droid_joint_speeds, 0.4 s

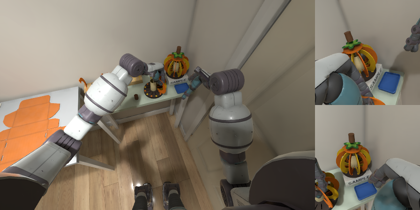R joints 10 13 0 133 15 -93 49, 537 -196 211, 12 46 -88, 88 -46 -12, 119, tips 21 -14 152, 30 130 154, 6 130 155. L joints 39 22 -40 105 41 -66 18, 632 -62 155, -9 -28 -95, -84 54 -8, 0, tips 22 -49 152, 26 -66 155, 9 -56 79. Torso joints 554. Base. Camera 116 -5 758, 51 -3 -86, -6 -100 0

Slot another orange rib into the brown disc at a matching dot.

[0.00, 0.00, 0.00, 0.00, 0.00, 0.00, 0.00, 0.00, 0.000, 0.000, 0.000, 0.000, 0.000, 0.000, 0.000, 0.000, 0.000, 0.02, 0.01, 0.01, -0.08, 0.06, 0.05, -0.08, 1.00, 0.000, 0.000, 0.000, 0.000, 0.000, 0.000, 0.000, 0.000, 0.000, 0.000, 0.000, 0.000, 0.000]
